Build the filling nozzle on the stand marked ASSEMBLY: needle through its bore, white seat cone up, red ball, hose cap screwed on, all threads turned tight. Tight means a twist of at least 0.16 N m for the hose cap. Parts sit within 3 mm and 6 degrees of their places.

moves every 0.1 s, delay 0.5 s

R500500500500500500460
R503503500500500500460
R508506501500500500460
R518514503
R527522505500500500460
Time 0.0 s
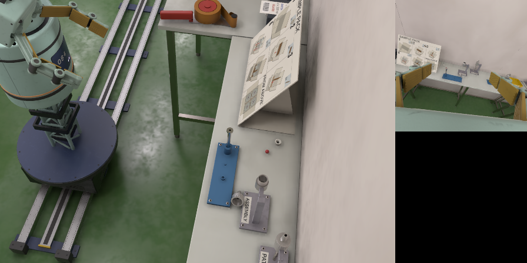C555 R440676425586547480484488402176e351546516

R535529506500500500460
R538533507500500500460
R539535508500500500460
R539536507500500500460
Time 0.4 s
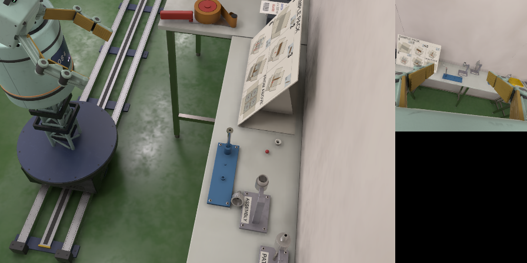C555 R445681426586547480484488402143e353546513

R538537507500500500460
R538537508500500499460
R538537508500500499465
R538538507
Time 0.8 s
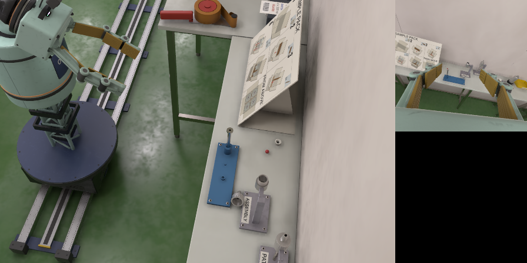C555 R459693428586548480484488402110e364551500

R538538506500500501500
R538538506500501502500
R537538506501502503500
R537538505501502504500
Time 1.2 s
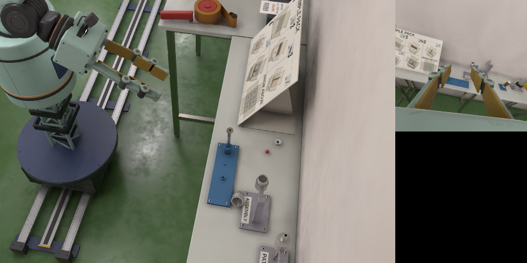C555 R476709431586547480484488402053e381559485

R537539505503503505500
R537538504505504505500
R537537503506506505500
R538537501507507504500
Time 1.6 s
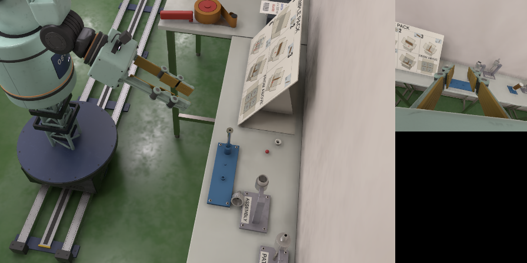C555 R492725434584549480483488402047e401569476

R534534499506506503500
R526529495504505502500
R516522495502503501500
R510518497
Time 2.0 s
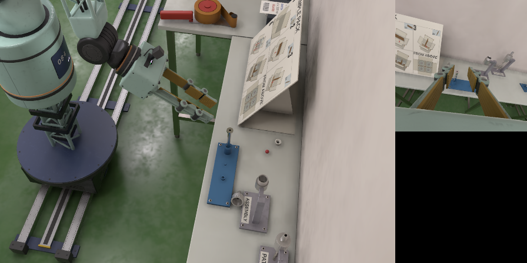C555 R508741435580556479479494402047e419579473

R505511498
hold
R500500500
hold
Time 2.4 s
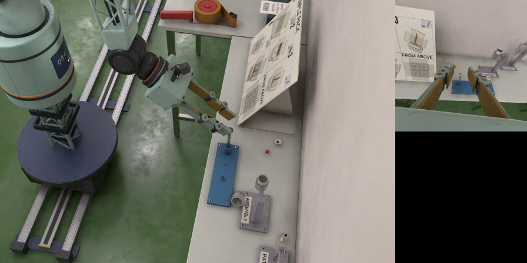C555 R520754434577560478473500404047e432589472

R500500500500500500463
hold
R500499500
R501499500
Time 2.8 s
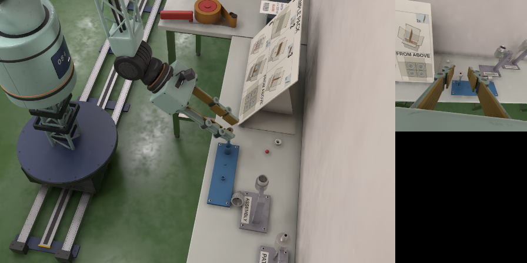C555 R521757434577560478472500404047e434592470

hold
hold
R500499500
R500493498
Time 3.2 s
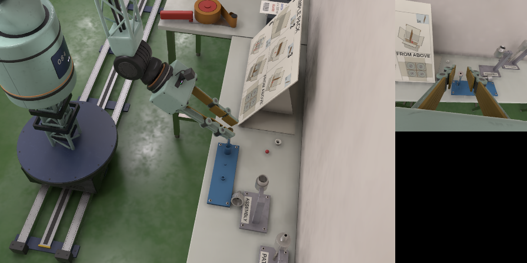C555 R521757434577560478472500404020e434592470

R502486495
R505474487
R509465479
R511458471
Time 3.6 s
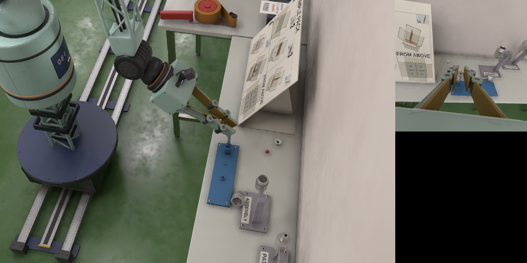C555 R521757434577560478472500404019e434591471

R512457468
R513459465500499500500
R515459464
R515461462
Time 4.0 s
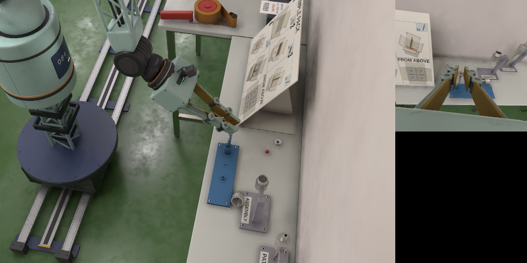C555 R523747429577560478472501404019e428585473

R515462462499500498500
R516464460
R517468459
R516476462
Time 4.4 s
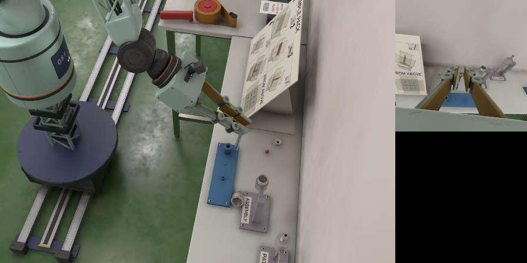C555 R529729414576561480474500403019e418578475

R514483466
R509494477
R505503488
R503505496
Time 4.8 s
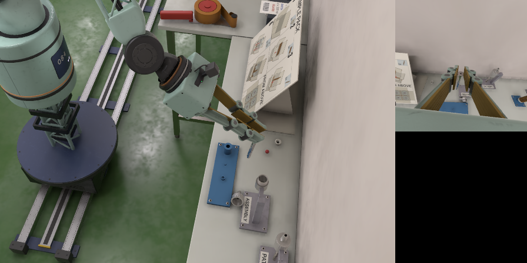C555 R536714397577561481475501403019e414577473

hold
hold
hold
R500500501499500500500
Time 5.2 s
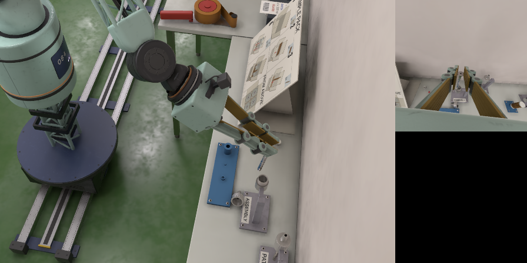C555 R540711386577560480475500403019e415581468

R500500501498500499500
R499500501496500497500
R499500501495500496500
R499500501495500496500
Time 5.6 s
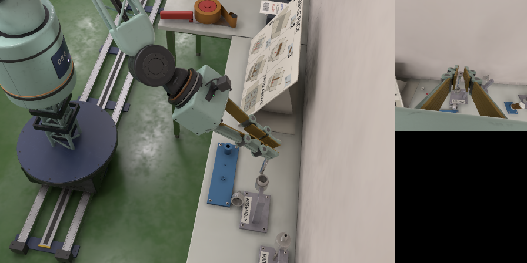C555 R540712386577560479474500403019e416581468

R499500501497500498500
hold
hold
hold
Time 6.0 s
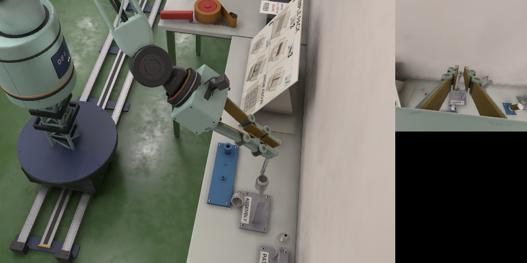C555 R540712387580555476474495404019e416581468

R500506500
R500513500
R501522500
R500529500
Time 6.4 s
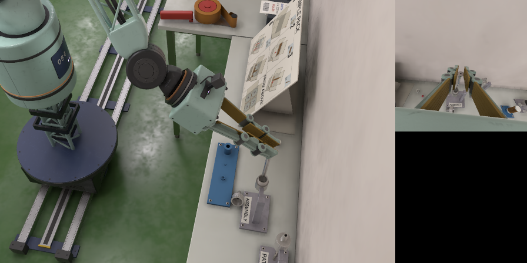C555 R540712387580554475474494404019e416581468

R500533500
R500534500
R499533500
R500532500
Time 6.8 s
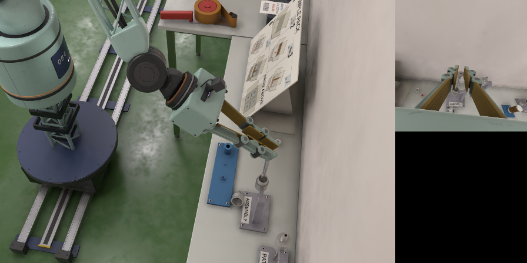C555 R540718387580554475474494404019e418583466

R500530500
R500525500
R500518500
R499512500
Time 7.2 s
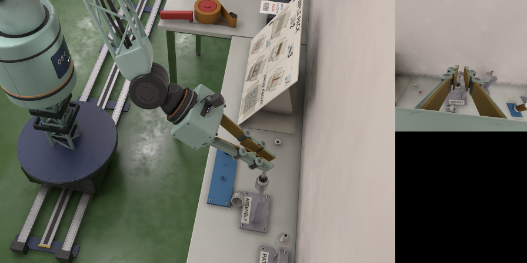C555 R540731387581554475474494404019e424591460

R500507501
hold
hold
hold
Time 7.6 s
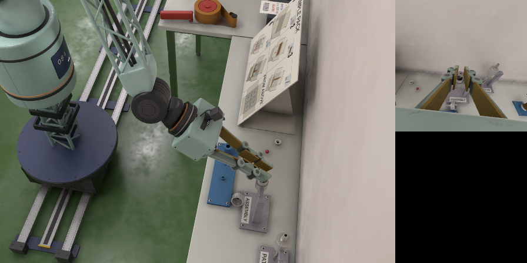C555 R540742387581553475474494404019e428598455

R500500500500500500513
hold
hold
hold
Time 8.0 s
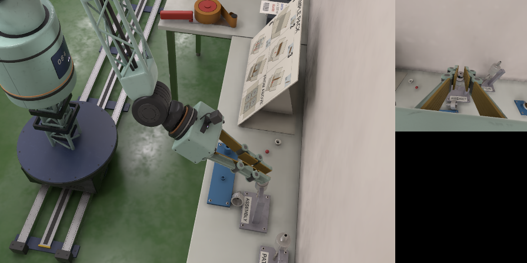C555 R540744387580554475474494404019e429599455

hold
hold
hold
hold
hold
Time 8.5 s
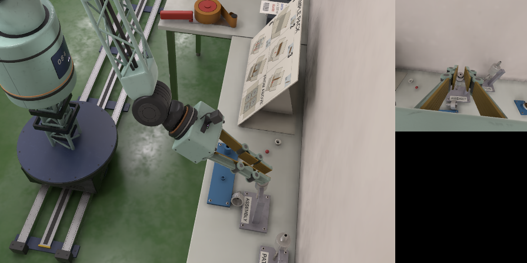C555 R540744387580554475474494404032e429599455

R497494503500500500512
R496489507
R499488518
R506494528500499500500
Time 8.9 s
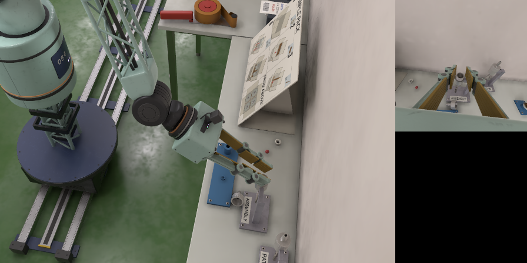C555 R540744387580554475474494404032e429599455

R514502540502495501500
R519510546504489502500
R522519547505483503500
R521523546505478503500
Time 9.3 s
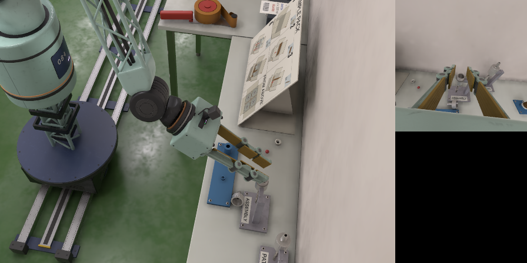C555 R539740391581554475474494404044e427595458

R518527544505474503500
R516532542504472502500
R514538538503470500500
R513542535502470499500
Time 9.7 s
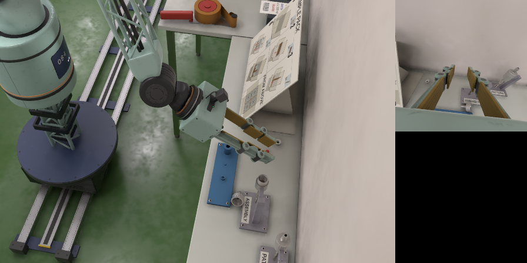C555 R546744409582556487487497401044e432596462

R511545529502473498500
R511544523502477497500
R509536515502484497500
R506525508501491498500
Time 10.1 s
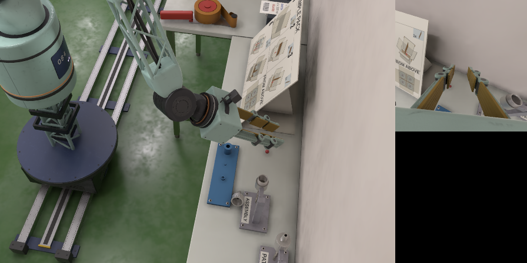C555 R554758429577559524530500405044e440608455

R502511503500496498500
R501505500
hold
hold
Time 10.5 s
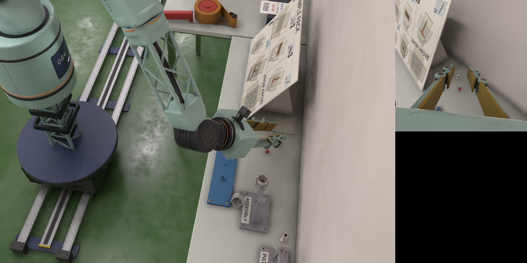C555 R559775438568557546556501417044e450629446

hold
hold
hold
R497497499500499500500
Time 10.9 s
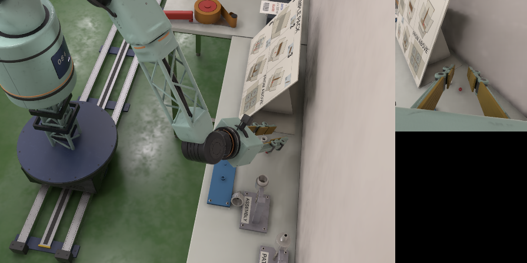C555 R559777438568556548557500418044e452634445

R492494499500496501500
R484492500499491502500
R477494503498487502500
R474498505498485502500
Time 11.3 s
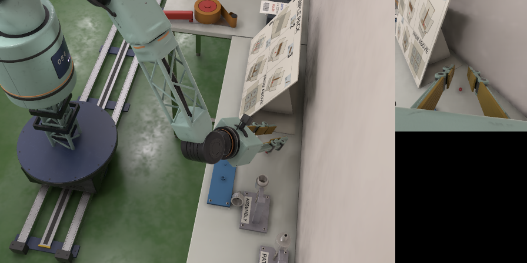C555 R559777438568556547557500418044e452633445

R475503506499486502500
R484507506500490502500
R492507504500493501500
R498505503
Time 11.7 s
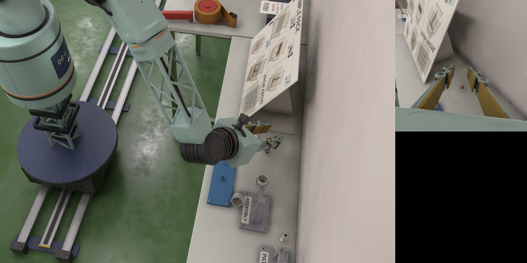C555 R553774438562558553566499425044e449632444

hold
hold
hold
R497499500499496501500
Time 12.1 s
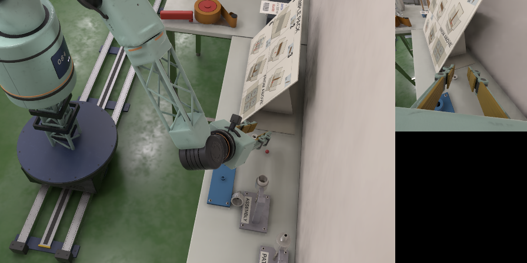C555 R546776441552560561576499435044e449634442

R494498501498493502500
R494498502497491503500
R494500503497491502500
R497501502498494501500
hold
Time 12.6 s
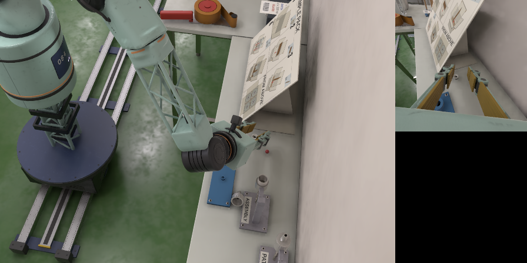C555 R546776441551560562577500437044e449634442

hold
R501505502
R502510504
R504517506
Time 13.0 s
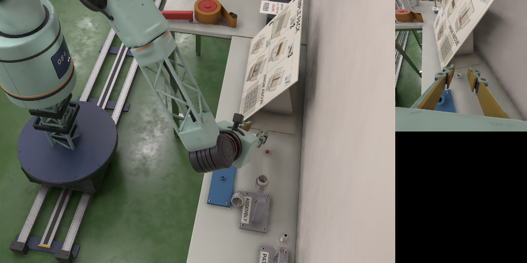C555 R543776442541564565584499446044e451635443

R504520507
R503517506
R502512504
hold
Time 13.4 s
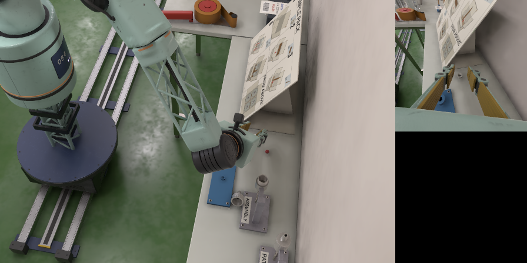C555 R543777442541564565585500447044e451636443

R501502500
hold
R500500500
R500500500500500500465
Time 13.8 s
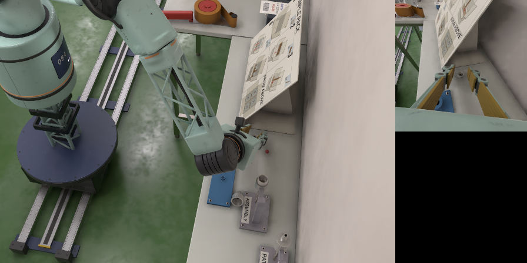C555 R545785445541564565585500447044e454641442

hold
hold
hold
hold
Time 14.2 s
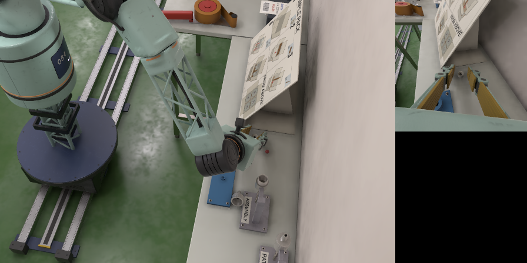C555 R545785445541564565585500447044e454641443

hold
hold
hold
R499494499499501500500
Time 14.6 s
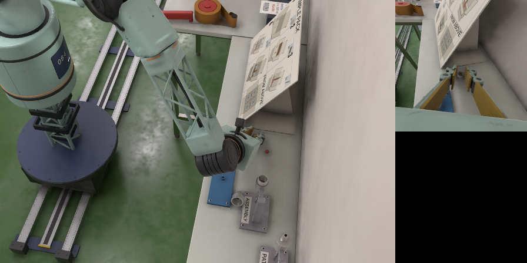C555 R545785445541564565585500447019e454641443

R499486496498502500500
R498474490495505499500
R497465484493509498500
R496458477491514498500
R496456472490519499500
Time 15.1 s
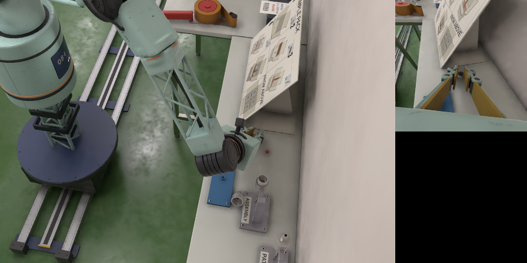C555 R545784445542564564584499446018e454640443

R496458469491523501500
R496459466492528501500
R497461463496533501500
R496463461500536500500
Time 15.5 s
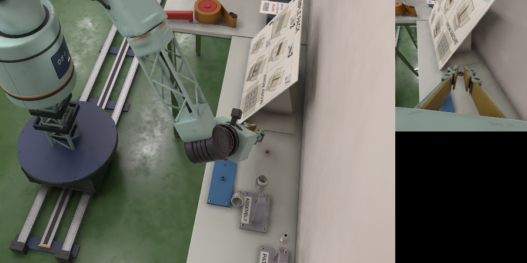C555 R544771438552568552576491436018e446623447

R496468459503536498500
R497472459505536497500
R498476456507534495500
R498479453508532494500
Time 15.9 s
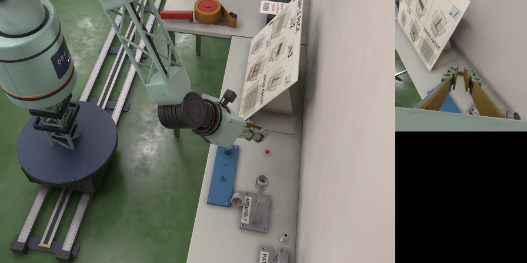C555 R542751422568571518539486409018e434601457

R499487452506522494500
R500496455502512497500
R501504466500505498500
R501508481
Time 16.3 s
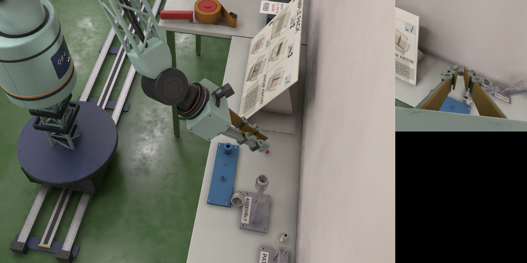C555 R540740404573567490491495401018e427591464

R501506492
R502504498
hold
hold
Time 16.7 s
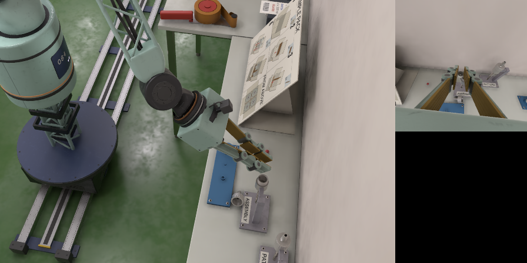C555 R540738389573566482475501403018e425593459

R501503500
R500506500
R500508500
R500507500
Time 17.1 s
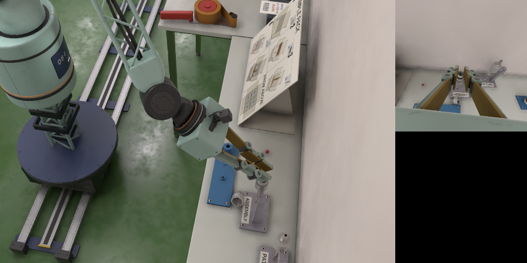C555 R540740387574564480474500403018e426594458

R500504500
hold
hold
hold
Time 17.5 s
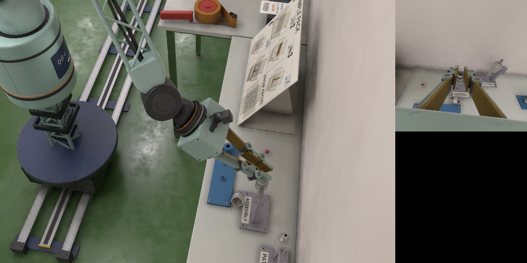C555 R540743387574564481475500403018e427596457

R500500500500500500514
R500500500
hold
hold
hold
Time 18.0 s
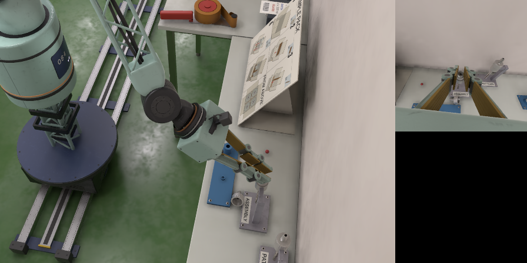C555 R540743387574565481475500403018e427596457

hold
R496496503
R491492507
R484491518
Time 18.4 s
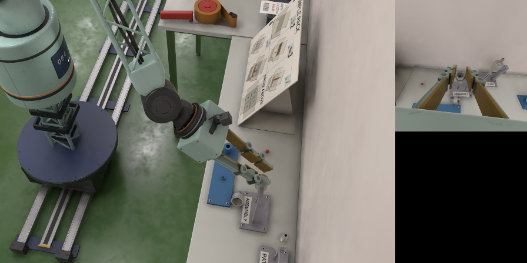C555 R540743387574564481474500403033e427596457

R480497530500499500500
R483507541
R490516546500498499500
R500525547500498499500
R507529546500498499500
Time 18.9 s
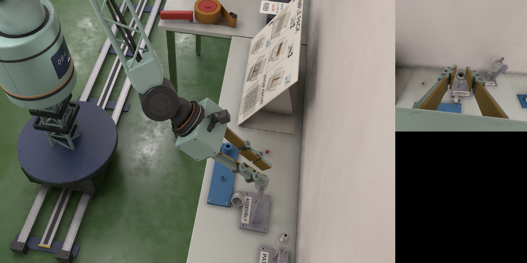C555 R537741389574564480474500403033e425592459

R513532544501498499500
R518534541501497498500
R522536536
R524538531500498499500
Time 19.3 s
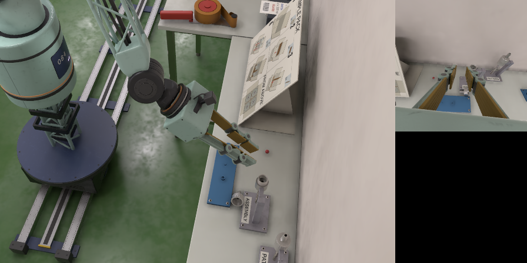C555 R531745406575563481476499403033e427590465

R524537525
R522535518500499499500
R516527510
R510517504
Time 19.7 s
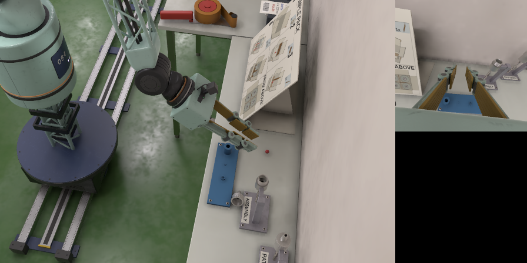C555 R537758424577561482478500402033e440599467

R504508501
hold
hold
hold
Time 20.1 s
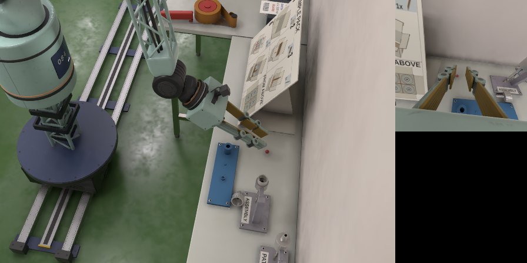C555 R548774434578560483479500402033e453611468

R502504499
R504509499
R506517499
R508520498
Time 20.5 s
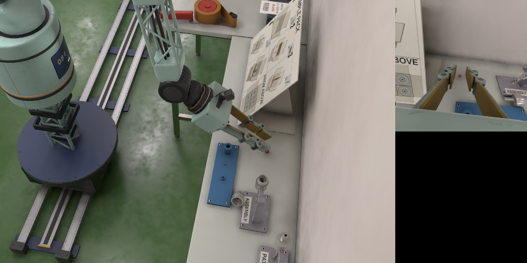C555 R549777434578560483479500402033e455613468

R508517498
R505512499
R502505500
hold
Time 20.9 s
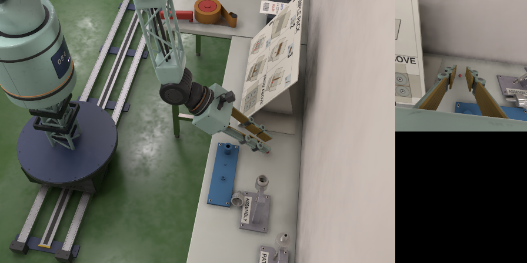C555 R551781434578560484480500402033e457617467

hold
hold
R500500500500500500468
hold
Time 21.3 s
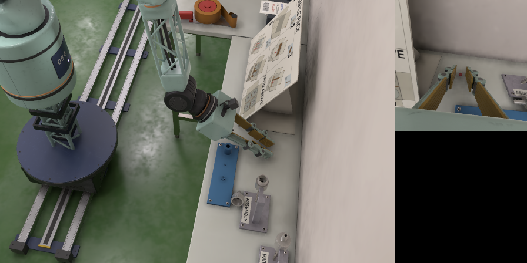C555 R553786433578560484479500402033e460622466

hold
hold
hold
hold
hold
